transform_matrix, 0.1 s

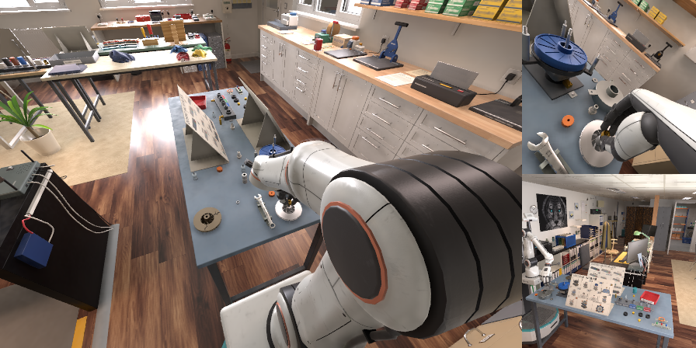R 427 -159 54, 0 0 -100, 27 -96 1, 8, tips 22 53 176, 33 83 178, 9 83 177, -14 60 80, -31 60 73. Base. Head -22 45. Camera 16 126 689, 66 -27 -71, -37 -93 0
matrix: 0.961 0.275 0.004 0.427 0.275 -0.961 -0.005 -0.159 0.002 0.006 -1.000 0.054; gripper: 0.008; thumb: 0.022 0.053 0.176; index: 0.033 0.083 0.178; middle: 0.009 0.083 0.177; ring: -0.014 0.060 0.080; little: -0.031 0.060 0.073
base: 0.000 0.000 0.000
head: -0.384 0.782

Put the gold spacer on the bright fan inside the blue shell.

matrix: 0.958 0.287 0.003 0.440 0.287 -0.958 -0.005 -0.162 0.002 0.005 -1.000 0.077; gripper: 0.000; thumb: 0.023 0.062 0.173; index: 0.032 0.078 0.176; middle: 0.009 0.079 0.176; ring: -0.015 0.060 0.079
